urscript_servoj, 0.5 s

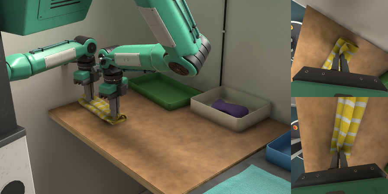R joints 40 4 -88 76 -139 77 -18, 425 89 39, 0 0 -100, 100 8 0, 5. L joints 1 7 -5 91 7 -91 100, 473 258 38, 1 -1 -100, 100 8 1, 5. Torso joints 822. Base. Camera -484 -729 639, 73 55 -41, 59 -81 -2
servoj([0.6946, 0.0668, -1.5366, 1.3185, -2.4237, 1.3462, -0.3092]) # right
rq_move(243) # right
servoj([0.0221, 0.1158, -0.0956, 1.5942, 0.1289, -1.5914, 1.7467]) # left
rq_move(243) # left
set_torso([0.822])
set_base([0.000, 0.000, 0.0000])

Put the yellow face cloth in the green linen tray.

servoj([0.6949, 0.0659, -1.5362, 1.3165, -2.4228, 1.3466, -0.3094]) # right
rq_move(126) # right
servoj([0.0241, 0.1180, -0.0957, 1.5938, 0.1260, -1.5942, 1.7468]) # left
rq_move(126) # left
